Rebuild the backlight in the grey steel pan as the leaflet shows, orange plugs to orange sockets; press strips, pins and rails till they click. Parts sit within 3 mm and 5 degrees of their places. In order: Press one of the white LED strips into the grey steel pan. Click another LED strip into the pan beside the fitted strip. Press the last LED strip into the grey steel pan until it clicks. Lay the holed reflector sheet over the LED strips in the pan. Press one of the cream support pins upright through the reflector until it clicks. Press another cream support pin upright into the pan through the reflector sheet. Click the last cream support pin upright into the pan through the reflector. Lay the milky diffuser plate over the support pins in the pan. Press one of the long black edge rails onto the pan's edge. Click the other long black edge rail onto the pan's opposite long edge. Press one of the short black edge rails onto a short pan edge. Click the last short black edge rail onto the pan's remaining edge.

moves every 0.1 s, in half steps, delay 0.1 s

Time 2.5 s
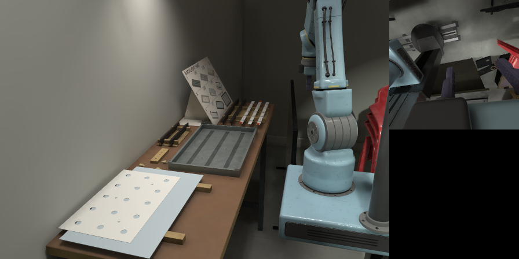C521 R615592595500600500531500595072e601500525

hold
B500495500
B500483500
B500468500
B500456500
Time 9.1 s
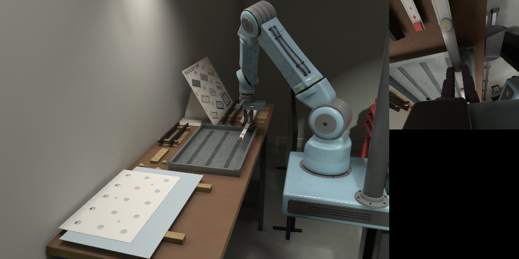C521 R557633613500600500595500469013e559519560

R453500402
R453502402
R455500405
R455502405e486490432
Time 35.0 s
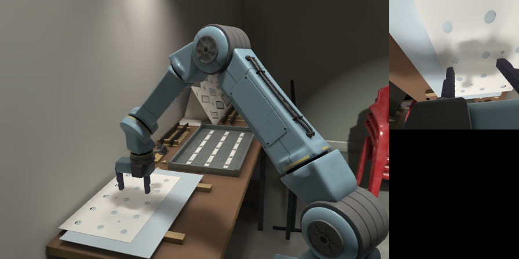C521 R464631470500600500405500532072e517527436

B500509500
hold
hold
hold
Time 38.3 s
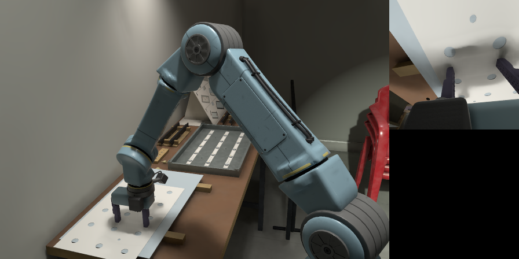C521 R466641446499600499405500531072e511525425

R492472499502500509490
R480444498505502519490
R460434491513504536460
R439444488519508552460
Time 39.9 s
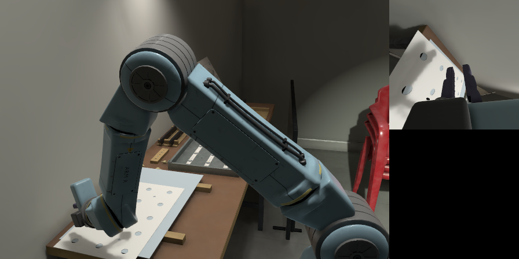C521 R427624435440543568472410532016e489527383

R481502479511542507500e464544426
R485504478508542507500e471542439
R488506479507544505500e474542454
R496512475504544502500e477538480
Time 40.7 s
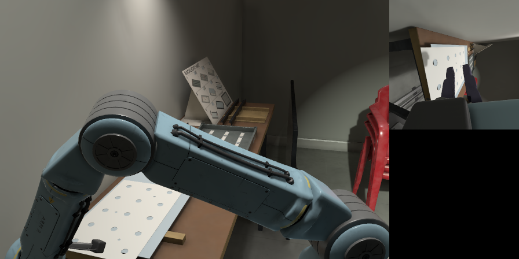C521 R424627425496533594500406533016e476544366

R516524469497554500500e472556510
R514520473499544498500
R510512484499526498500
hold
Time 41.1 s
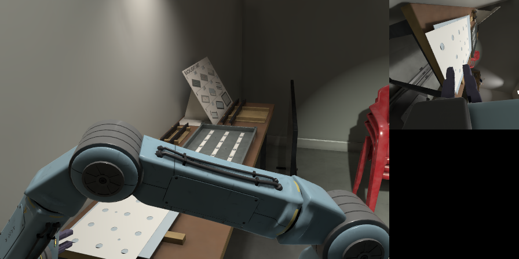C521 R427632418530535589511406533016e470556368

hold
hold
R503520500515500496500
R506538501527500492500
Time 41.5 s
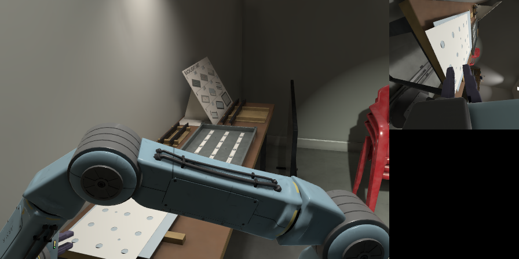C521 R428632418532534589511406532016e470557368

R504548499531498491500
R507538502529498492500
R508526509522500492500
R507514518513500494500
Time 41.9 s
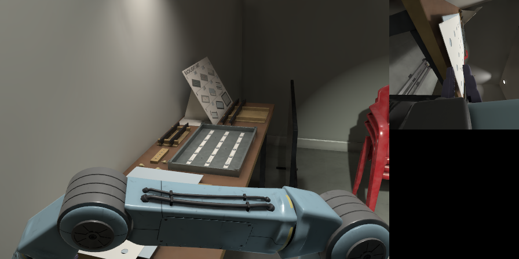C521 R429642419533511594504401510016e466572361

R509504524509500498500
R509502524506500498500
R507496518506500498500
R504490512506500498500
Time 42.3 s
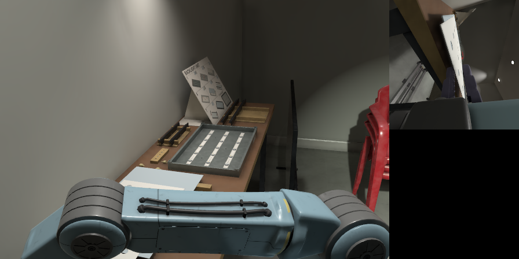C521 R431643424533504594502400504016e464577362

hold
hold
R500500500500500500484
hold
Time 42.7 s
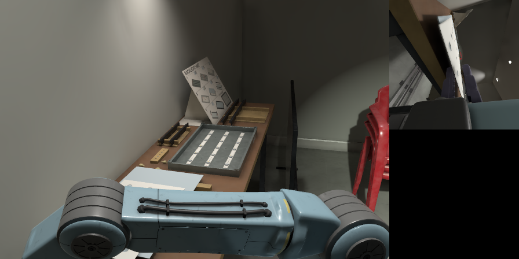C521 R432642425533502594501400502016e464577362

hold
hold
hold
hold
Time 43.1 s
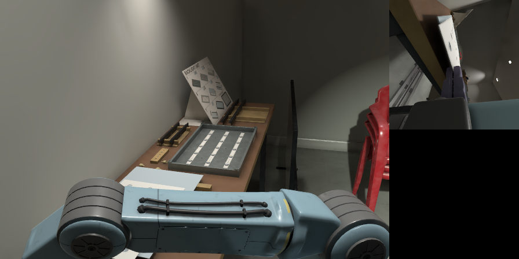C521 R432642425533502594501400502000e464577362

hold
hold
R500482500
R500466500
R500460500
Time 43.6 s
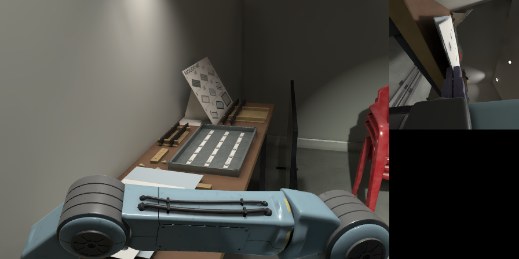C521 R431639425533502594501400502000e465576362

R500466500502500499500
R500476500
hold
hold
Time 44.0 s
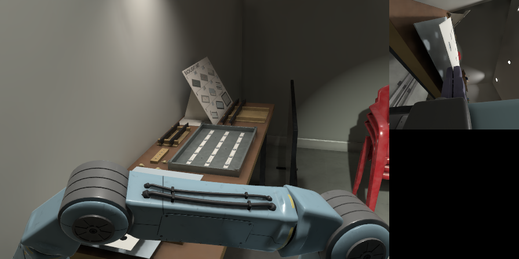C521 R431633425533502594501400502000e466570362

hold
hold
R514480517502498499500
R530460537503494497500
R546456558503490497500
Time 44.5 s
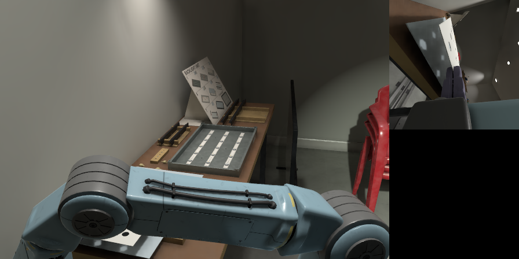C521 R433630427532501595501400501000e467568362

R556464573502488499500
R564474582502486499500
R566486583500486500500
R568494581500486500500
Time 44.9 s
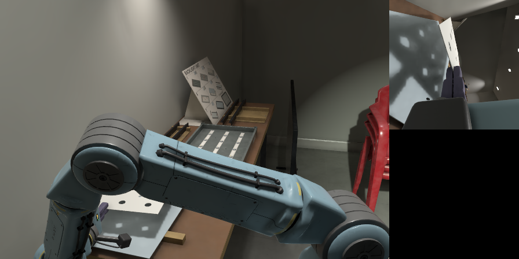C521 R446623444521500598500400500000e471554370

R569496583500484500500
R568496581500484500500
R568496581500484500500
R569498580502484499500e513488564
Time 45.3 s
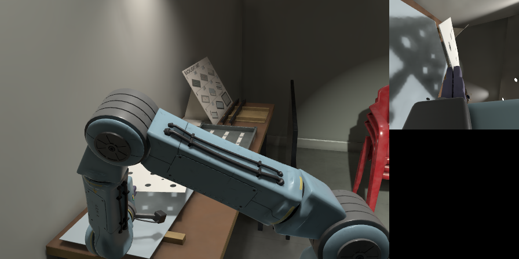C521 R461622462509501600501400501000e474548380

R571498582502482499500
R569500580502482499500
R570500577502482499500
R571500576500480500500e524504581
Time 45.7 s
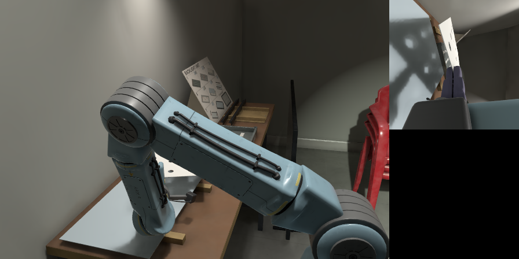C521 R476622480495500600500400500000e477546395

R574500576500480500500e530504589
R577498574502478499500e533510592
R578500565502474499500e538516595
R583502559500468500500
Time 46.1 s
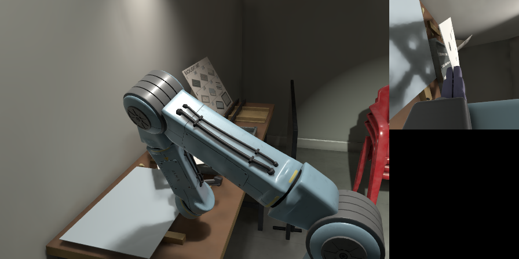C521 R494622498475500597500400500000e486548419

R587500554500464500500
R588500542501460502500
R588500530501454502500
R577500513502450499500
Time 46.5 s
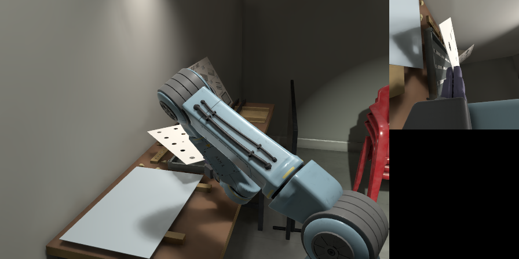C521 R511622507451500587500400501000e497552437

R562500494502448499500
R542500482500446500500
R529500472500446500500e597496548
R514500463501446502500e587492535
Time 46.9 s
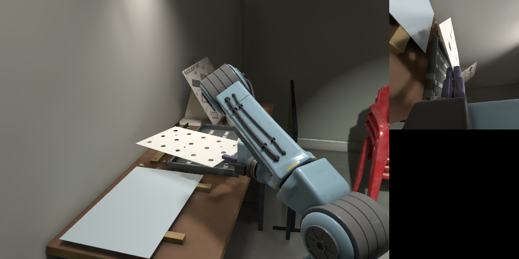C521 R524622505420501560500400501000e520553456

R502498458501446502500e573492524
R493498449503446500500e555492515
R486498442503446500500e540494509
R480498437500446500500e524494504
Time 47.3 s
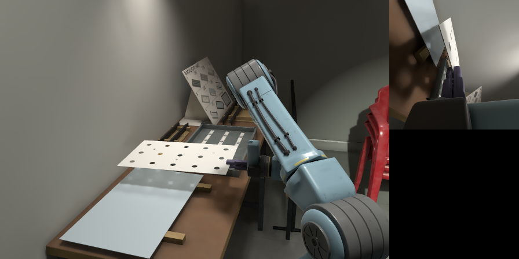C521 R525622494403501523500400501000e537552462

R475498433500446500500e511494501
R470498434502446499500e496494495
R467500437502446496500e484496493
R462500440503446495500e473494488
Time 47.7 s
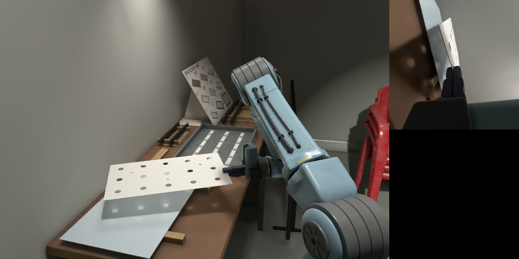C521 R520622479402502482498400501000e539551462

R461500444505446496500e467496488
R460500453503448497500e470498488
R456500461502446496500e470498488
R455500472503446495500e475500492
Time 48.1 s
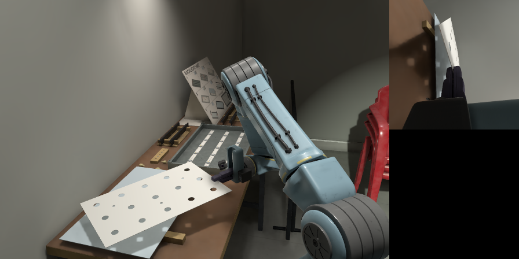C521 R511622468418506444495400497000e533550459

R455500482505448496500e481506495
R455502492505448496500e484512500
R456502502503448497500e491522508
R462500510504454499500e498526514
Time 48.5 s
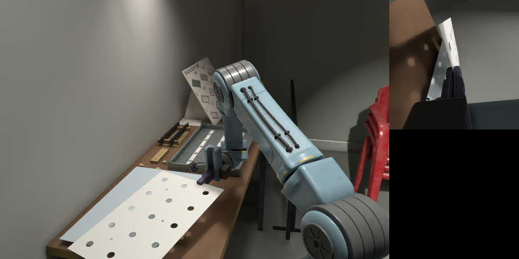C521 R502623465448512416494401490000e528551458

R469500512503464500500e508526517
R481500508502480499500e507518512
R495502504500494500500
hold
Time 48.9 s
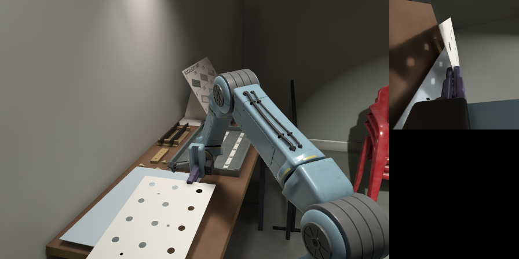C521 R496623467468514406495401487000e528556461

hold
hold
B500497500
B500490500
B500483500
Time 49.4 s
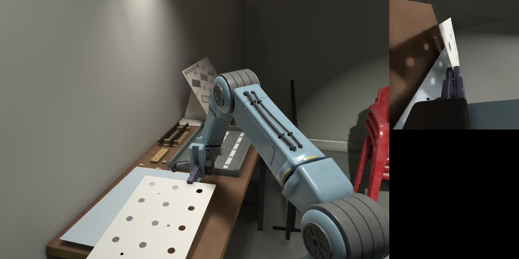C521 R496623467468514406496401487000e528556461

B500476500
B500470500
B500464500
B500458500
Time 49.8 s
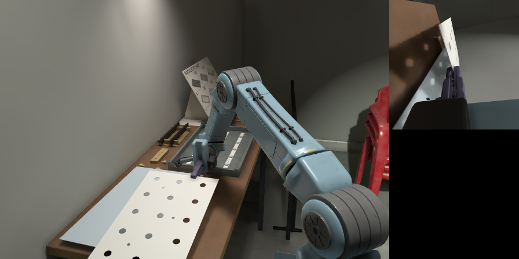C521 R499623476468514406496401487000e532556470

B500453500
B500448500
B500444500
B500440500
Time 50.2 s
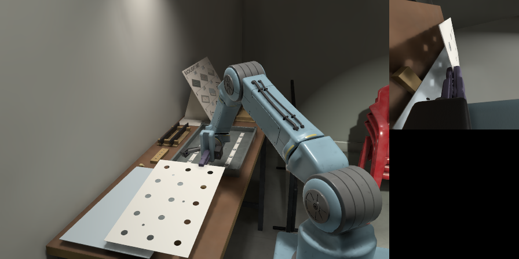C521 R506623496468514406496401487000e538556490

B500437500
B501435500
R499498498 B501433500
B500432500
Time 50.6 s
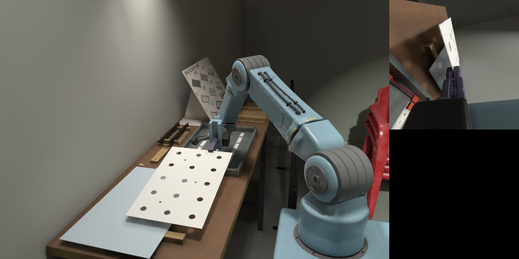C521 R514623522468514406496401487000e546556516

B500430500
B500430500
B500431500
B500434500
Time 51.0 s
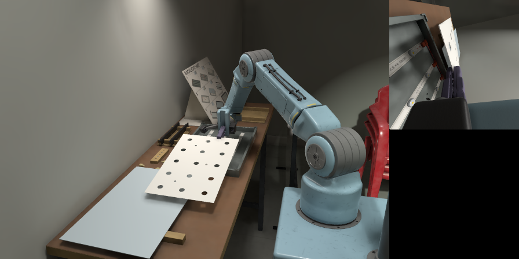C521 R524623551468514406496401487000e556556545

B500436500
B500439500
B501442500
B501446500
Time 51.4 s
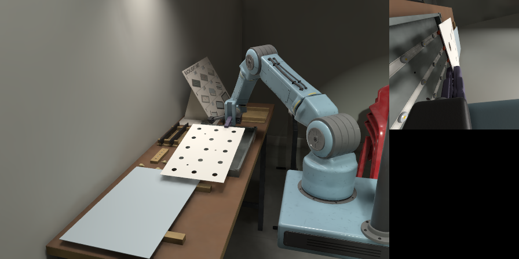C521 R534623581468514406496401487000e567556578

B499451500
B500457500
B501461500
B500467500
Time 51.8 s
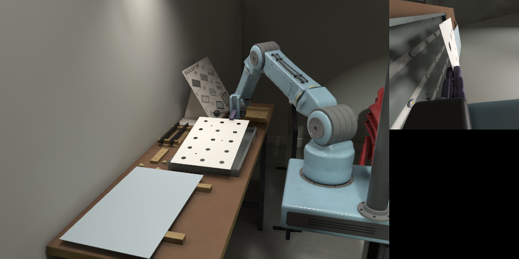C521 R540623599468514406496401487000e572556593

B500474500
B500480500
B500487500
B500494500
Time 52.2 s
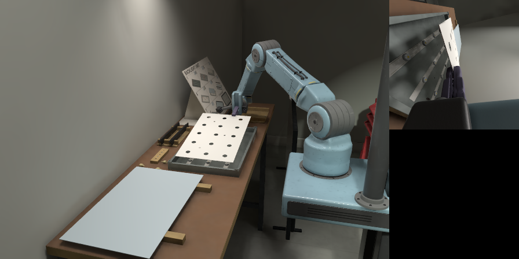C521 R543623611468514406496401487000e576556605

hold
hold
hold
hold
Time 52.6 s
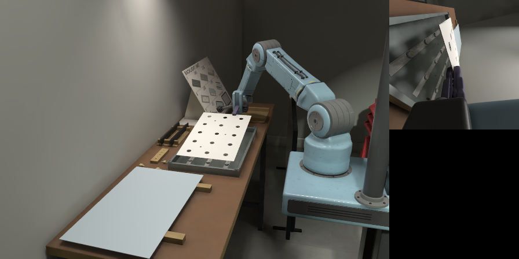C521 R544623612468514406496401487000e576556606

R500506500503498500500
R498510501506498498500
R498514501506498498500
R500514497506498498500
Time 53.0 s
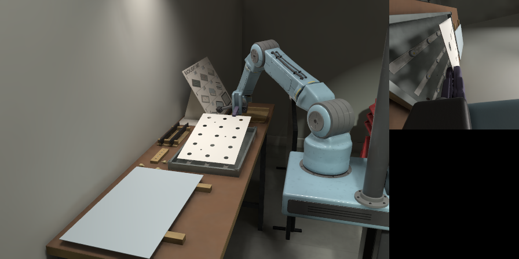C521 R543624612469517406495401484000e574556606

R500508497
hold
R501500502
hold
